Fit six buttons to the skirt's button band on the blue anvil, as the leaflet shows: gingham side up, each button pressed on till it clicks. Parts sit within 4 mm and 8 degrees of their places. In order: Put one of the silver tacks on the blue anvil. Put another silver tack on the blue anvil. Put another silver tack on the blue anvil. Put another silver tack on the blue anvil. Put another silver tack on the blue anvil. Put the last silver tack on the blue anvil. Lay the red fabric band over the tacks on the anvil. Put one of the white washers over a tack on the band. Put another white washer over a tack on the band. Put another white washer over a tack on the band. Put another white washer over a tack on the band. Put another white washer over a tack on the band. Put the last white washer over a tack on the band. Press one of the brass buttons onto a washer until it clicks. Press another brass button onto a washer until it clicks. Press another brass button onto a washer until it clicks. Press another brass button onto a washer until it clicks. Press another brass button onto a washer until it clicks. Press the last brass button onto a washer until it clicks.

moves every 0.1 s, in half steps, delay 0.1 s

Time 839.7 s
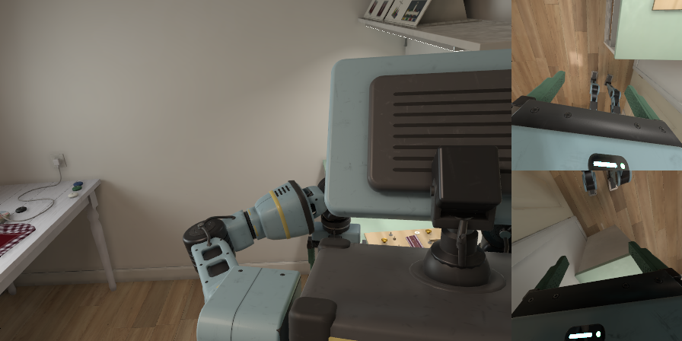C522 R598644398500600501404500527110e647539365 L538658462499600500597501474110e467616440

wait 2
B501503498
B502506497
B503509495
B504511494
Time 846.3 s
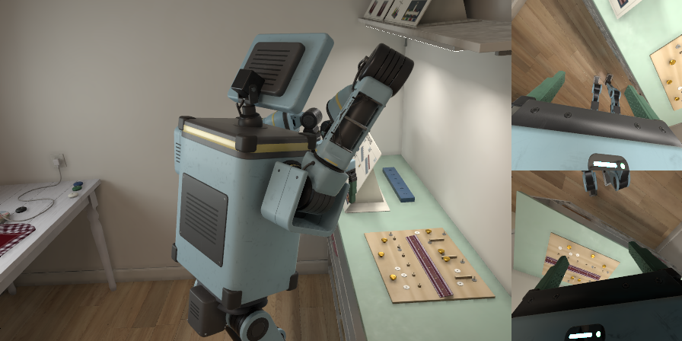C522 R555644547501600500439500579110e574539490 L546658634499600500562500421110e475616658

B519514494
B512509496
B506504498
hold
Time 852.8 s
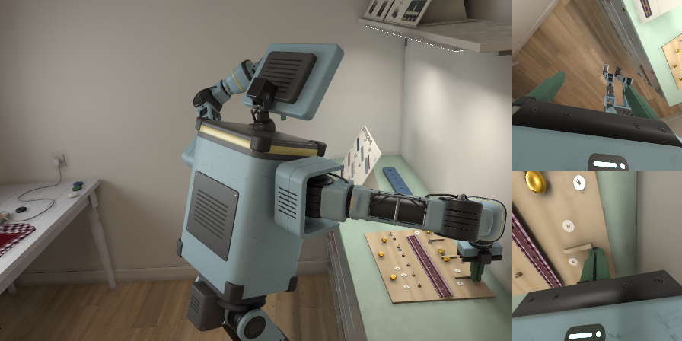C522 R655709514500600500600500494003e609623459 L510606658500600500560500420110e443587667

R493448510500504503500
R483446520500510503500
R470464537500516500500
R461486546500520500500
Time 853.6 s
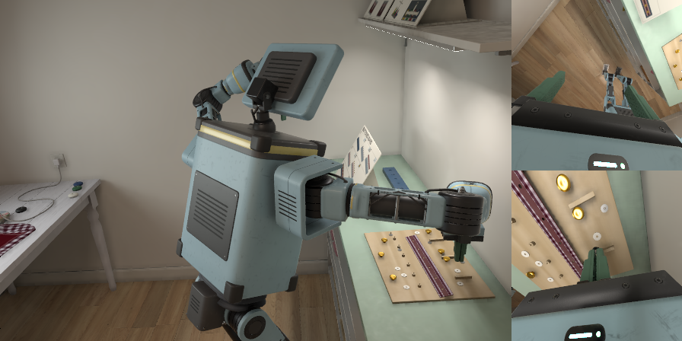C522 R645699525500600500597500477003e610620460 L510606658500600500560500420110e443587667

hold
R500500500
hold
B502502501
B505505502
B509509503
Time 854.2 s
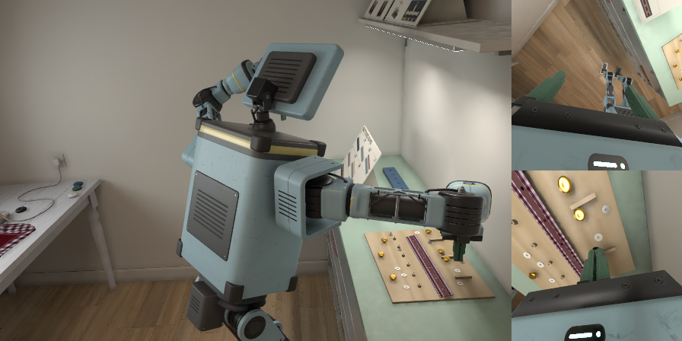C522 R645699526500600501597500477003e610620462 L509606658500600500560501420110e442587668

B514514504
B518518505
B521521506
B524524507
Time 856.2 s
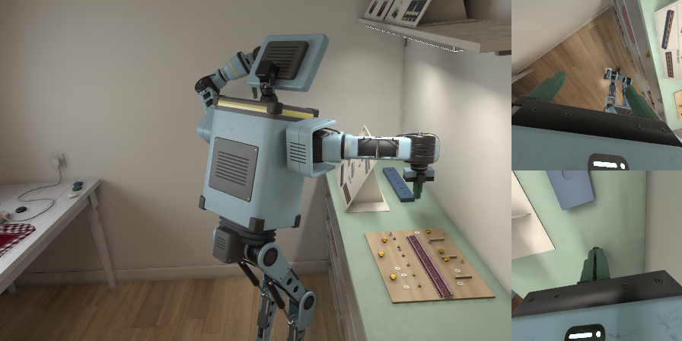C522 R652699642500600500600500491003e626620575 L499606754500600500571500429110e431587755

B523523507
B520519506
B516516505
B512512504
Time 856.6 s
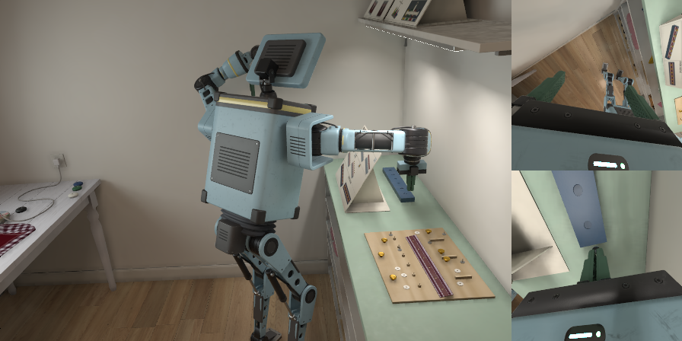C522 R652699660500600500600500493003e627620590 L496606769500600500572500431110e428587767

B508508502
B504504501
hold
hold
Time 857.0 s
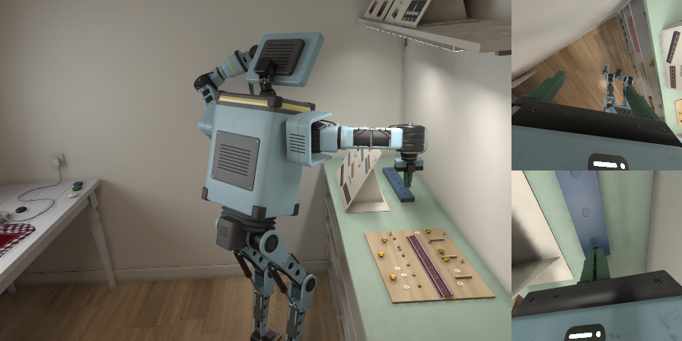C522 R651699664500600500600500494003e627620594 L495606772500600500573500431110e428587770

hold
hold
hold
R497516506
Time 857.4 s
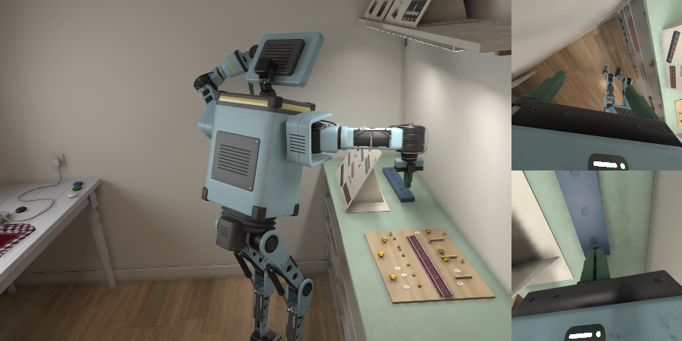C522 R651699663500600500600500494003e627620594 L495606772500600500573500431110e428587770

R494532511
R496534510
R497524506
R499514501
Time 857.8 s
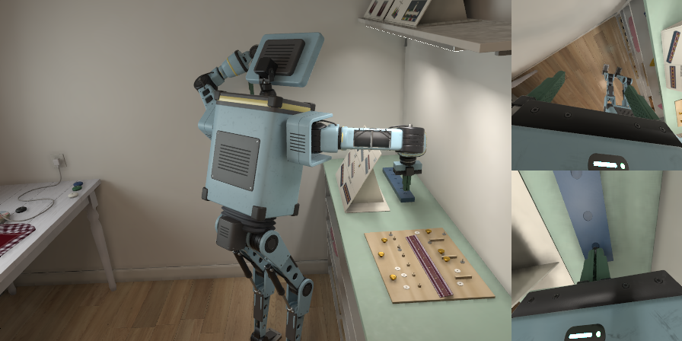C522 R650706665499600500600501494003e627622597 L496606772500600500573500431110e428587770

hold
hold
hold
R500504500
R501508499500500497500
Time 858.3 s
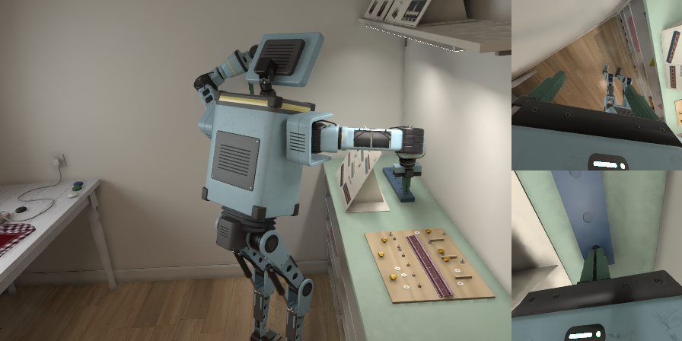C522 R650706665500600500600500494003e627623597 L495606772500600500573500431110e428587770

R501508499
R500506500
hold
hold
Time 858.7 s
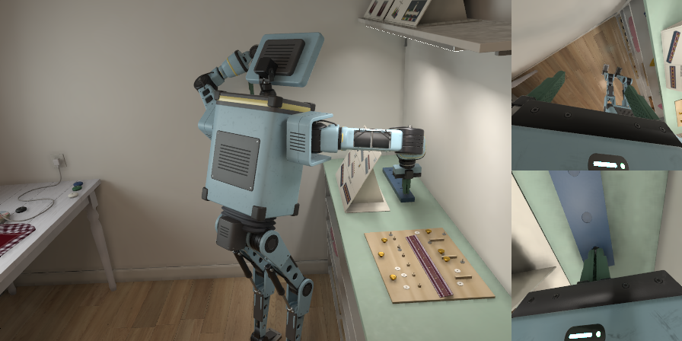C522 R650708665501600500600499494003e627623597 L495606772500600500573500431110e428587770

R500502500
hold
R500500500500500500514
hold
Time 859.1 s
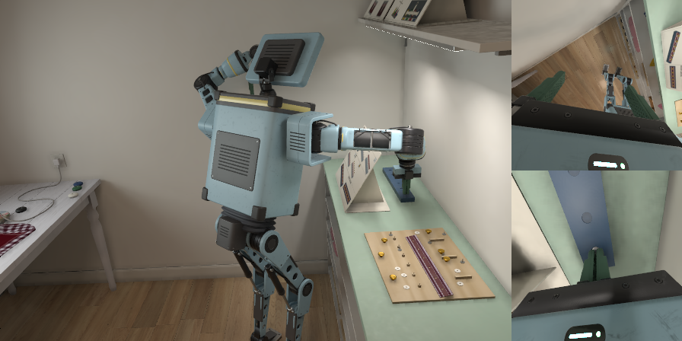C522 R650708665501600500600499494003e627623597 L495606772500600500573500431110e428587770

hold
hold
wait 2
R500482500
R500464497
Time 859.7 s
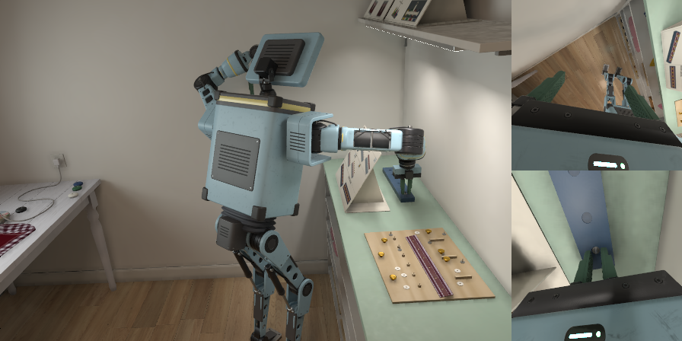C522 R650707665501600500600499494017e627623597 L496606772499600500573500431110e428587770

R501456477
R501458452
R503474422
R505490401
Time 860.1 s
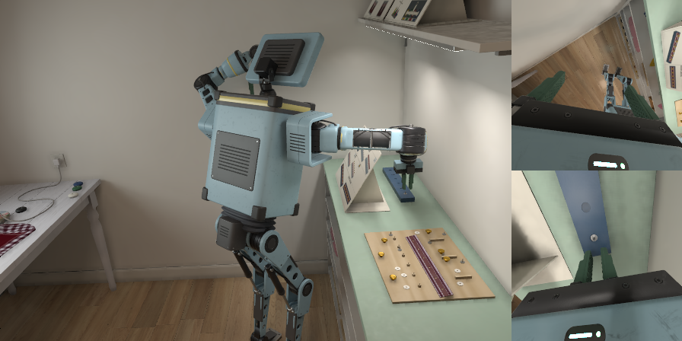C522 R651699658501600501600499494017e625619586 L495606772500600500573500431110e428587770

R504500391
R503500390
R503500390
R503500393
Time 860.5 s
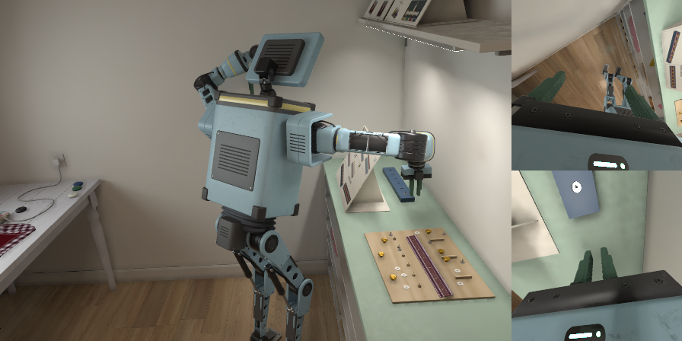C522 R652698634501600500600499494017e617618566 L496606772500600500573500431110e428587770

R504500394
R505500393
R504502391
R504500391e448498442
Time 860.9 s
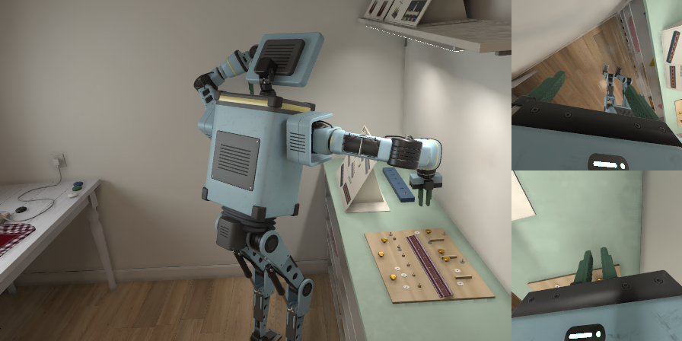C522 R653698610501600500600499494017e605617551 L495606772500600500573500431110e428587770

R504500391500498500500e445500448
R504500391e446498455
R505500393e454498464
R505502393e457500469
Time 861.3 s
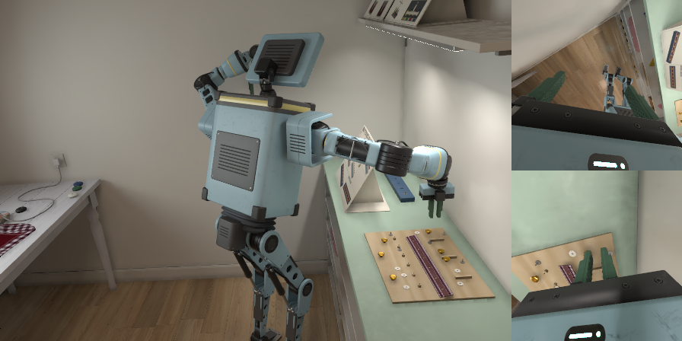C522 R654698586501600500600499495017e594617541 L495606772500600500573500431110e428587770

R505500393e461498474
R503502390e465500478
R505500393500500500500e469500482
R505508393e478504488
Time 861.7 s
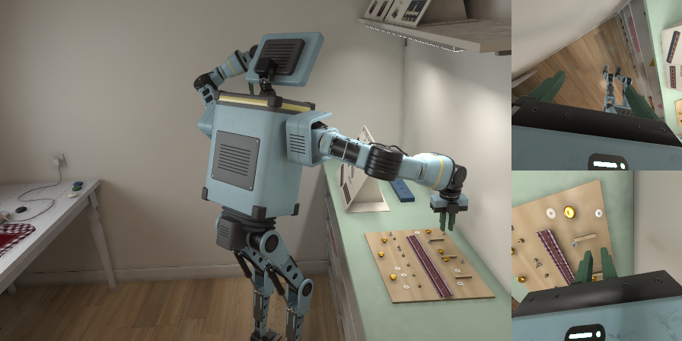C522 R655698562501600500600499495017e586617536 L495606772500600500573500431110e428586770

R507516403
R503520414
R502520435
R502518456
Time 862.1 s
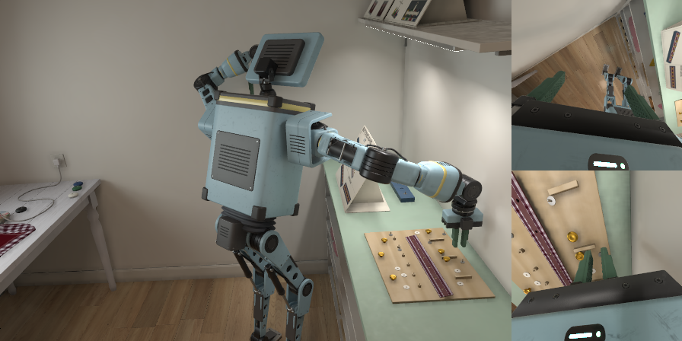C522 R656702540500600500600500495017e584618535 L496606771500600500573500431110e428587770

R502510479
hold
hold
R503516497
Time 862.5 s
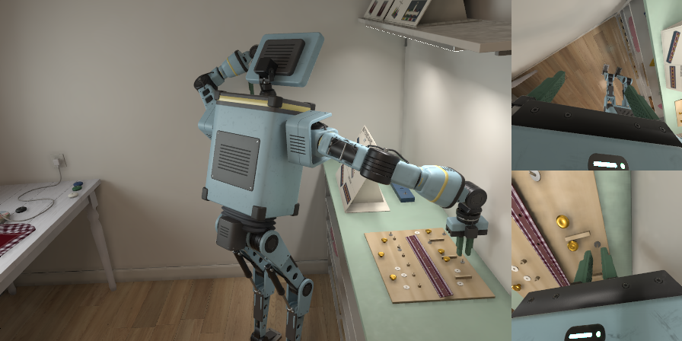C522 R656704537500600500600500495017e585618535 L495606772500600500573500431110e428587770

R504532496
R503534497
R500528500e507512504
hold
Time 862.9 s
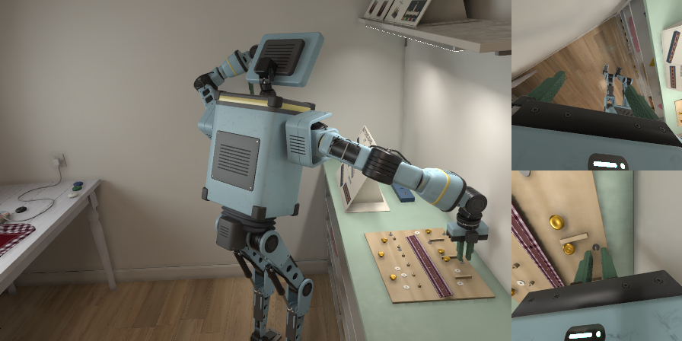C522 R656710537500600500600500495017e587620537 L496606772500600500573500431110e428586770

R500504500
hold
R500500500500500500484
hold
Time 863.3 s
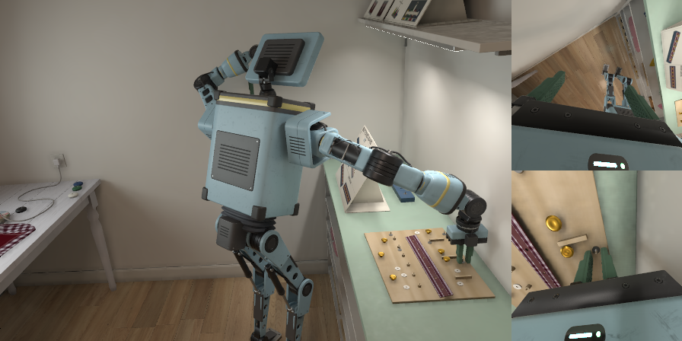C522 R656711537500600500600500495017e587620537 L496606772500600500573500431110e428586770

hold
hold
hold
hold
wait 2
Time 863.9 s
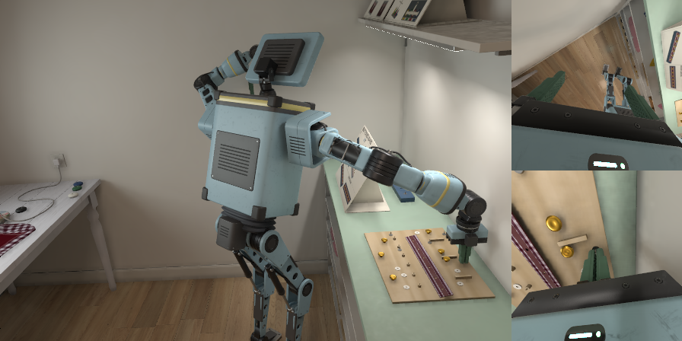C522 R656711537500600500600500495002e587620537 L495606772500600500573500431110e428586770

hold
hold
R500482500
R500464503
R500448514
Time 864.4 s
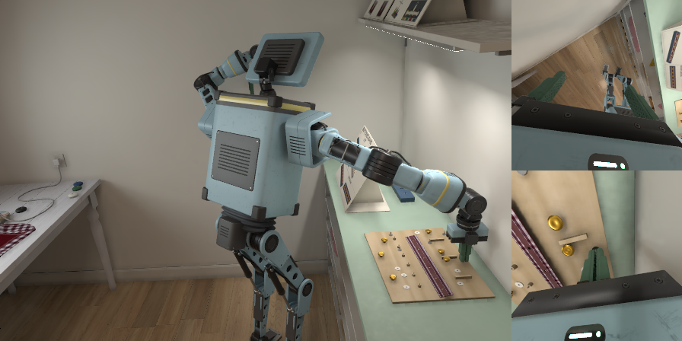C522 R656705537501600500600499495002e586619536 L496606772500600500573500431110e428586770

R501442533
R497460564e493492496
R495484590e506496503
R498496602501500501500e517500509
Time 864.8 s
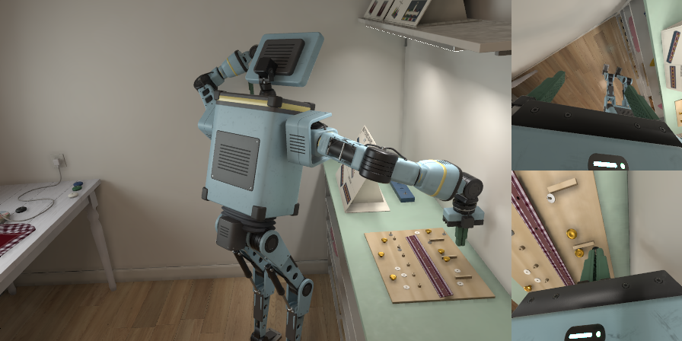C522 R656698550501600500600499495002e584616535 L495606772499600500573500431110e428587770

R497500605e524502513
R497500605e531500518
R495502605e533500521
R496500603e536502524
